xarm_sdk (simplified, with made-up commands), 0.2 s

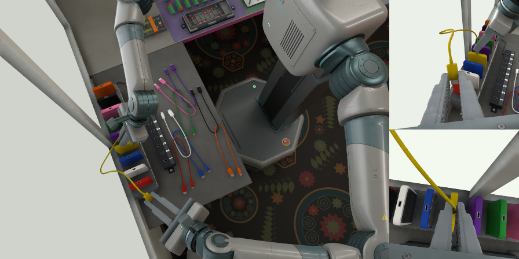R 725 39 208, 46 -1 -89, -1 -100 0, 7. L 693 286 356, 40 -72 -56, -87 -49 0, 16. Base. Camera 609 388 1226, -12 -27 -96, -91 42 0
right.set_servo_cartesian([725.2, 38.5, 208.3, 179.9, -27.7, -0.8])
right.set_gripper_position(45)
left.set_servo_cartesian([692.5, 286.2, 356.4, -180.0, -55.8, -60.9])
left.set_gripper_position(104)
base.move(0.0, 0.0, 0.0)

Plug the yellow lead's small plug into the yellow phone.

right.set_servo_cartesian([724.4, 38.2, 198.3, 180.0, -27.7, -0.8])
right.set_gripper_position(0)
left.set_servo_cartesian([692.0, 286.3, 356.6, -180.0, -55.8, -61.0])
left.set_gripper_position(0)
base.move(0.0, 0.1, 0.0)
